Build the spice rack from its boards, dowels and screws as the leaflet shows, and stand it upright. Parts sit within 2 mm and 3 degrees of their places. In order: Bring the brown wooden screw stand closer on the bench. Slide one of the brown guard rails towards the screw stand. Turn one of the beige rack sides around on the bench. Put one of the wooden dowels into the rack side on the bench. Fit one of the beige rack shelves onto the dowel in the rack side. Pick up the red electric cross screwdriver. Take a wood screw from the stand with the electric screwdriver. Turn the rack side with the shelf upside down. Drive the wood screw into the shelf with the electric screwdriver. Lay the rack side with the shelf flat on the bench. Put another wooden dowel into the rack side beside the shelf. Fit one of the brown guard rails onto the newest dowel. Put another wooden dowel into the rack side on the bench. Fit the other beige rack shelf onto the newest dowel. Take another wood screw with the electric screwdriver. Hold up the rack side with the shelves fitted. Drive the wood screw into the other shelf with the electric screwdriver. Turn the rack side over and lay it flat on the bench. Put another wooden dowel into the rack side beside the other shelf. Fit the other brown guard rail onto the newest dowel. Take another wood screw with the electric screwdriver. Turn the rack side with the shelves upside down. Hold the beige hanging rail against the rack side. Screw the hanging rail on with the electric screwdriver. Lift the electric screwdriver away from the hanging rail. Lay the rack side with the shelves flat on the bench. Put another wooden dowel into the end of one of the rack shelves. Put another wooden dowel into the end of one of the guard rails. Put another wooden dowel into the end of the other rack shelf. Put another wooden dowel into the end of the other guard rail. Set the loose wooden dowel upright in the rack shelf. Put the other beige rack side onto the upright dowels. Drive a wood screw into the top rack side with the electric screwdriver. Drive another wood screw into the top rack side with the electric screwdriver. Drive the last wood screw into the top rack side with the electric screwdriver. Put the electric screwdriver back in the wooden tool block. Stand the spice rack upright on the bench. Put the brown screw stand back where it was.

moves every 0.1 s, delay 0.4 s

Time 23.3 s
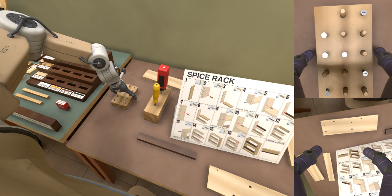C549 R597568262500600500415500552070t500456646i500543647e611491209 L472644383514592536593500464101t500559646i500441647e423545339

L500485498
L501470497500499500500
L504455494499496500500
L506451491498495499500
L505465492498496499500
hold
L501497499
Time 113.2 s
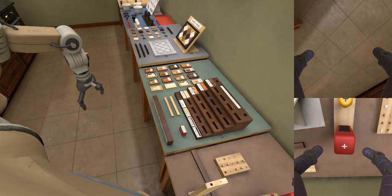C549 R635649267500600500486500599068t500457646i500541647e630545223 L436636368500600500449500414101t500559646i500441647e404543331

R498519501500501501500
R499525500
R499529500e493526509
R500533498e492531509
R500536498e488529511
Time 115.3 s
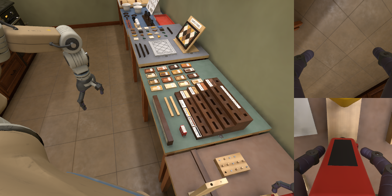C549 R635677268499600500487500599059t500462646i500537647e622567231 L436636368500600500449500414101t500559646i500441647e404543331

Rt500505500i500494500
Rt500505500i500494500
Rt500505500i500494500
Rt500505499i500493498
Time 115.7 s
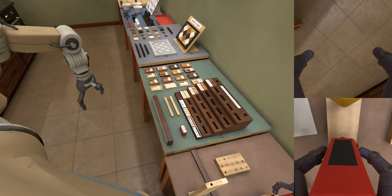C549 R635677268499600500487500599047t500468646i500532647e622567231 L436636368500600500449500414101t500559646i500441647e404543331

Rt500520492i500470488
Rt500534484i500453473
Rt500540478i500447464
Ri500447465
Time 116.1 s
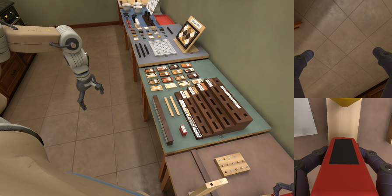C549 R635677268499600500487500599037t500473646i500526647e622567231 L436636368500600500449500414101t500559646i500441647e404543331

Rt500539479i500446465
hold
Ri500446464
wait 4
R500484499
R500469499
R500456498
R499452498
R500455498e509470494
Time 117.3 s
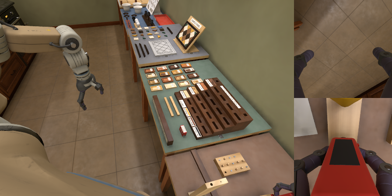C549 R635675267500600500486500599035t500475645i500526646e622565230 L436636368500600500449500414101t500559646i500441647e404543331

R500465499
R500482498
hold
hold
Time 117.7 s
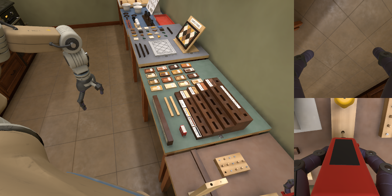C549 R635657268500600501486499599035t500475645i500526646e628552225 L436636368500600500449500414101t500559646i500441647e404543331

hold
hold
hold
hold
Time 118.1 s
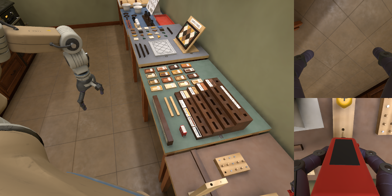C549 R635653267499600500486500599035t500475645i500526646e629550224 L436637368500600500449500414101t500559646i500441647e404543331

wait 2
B501499505
B503497519
B505494536
R500499499 B507491550
B509489557
B509490556
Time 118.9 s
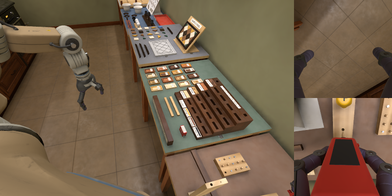C549 R635653267499600500487500599035t500475645i500526646e629550226 L436637368500600500449500414101t500559646i500441647e404543330

B507492546
B504495530
R498497498
hold
